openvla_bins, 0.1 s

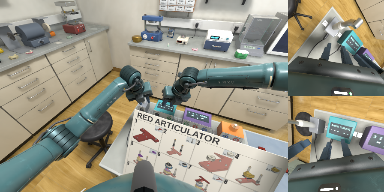R 118 39 607, -21 49 84, 98 9 19, 31. L 1 27 615, 24 47 85, 96 -27 -12, 32. Base. Head 0 42. Camera 575, 0 -74 -67

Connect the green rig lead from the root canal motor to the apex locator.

138 120 131 134 119 107 73 137 117 125 122 116 111 73 128 128 128 128 128
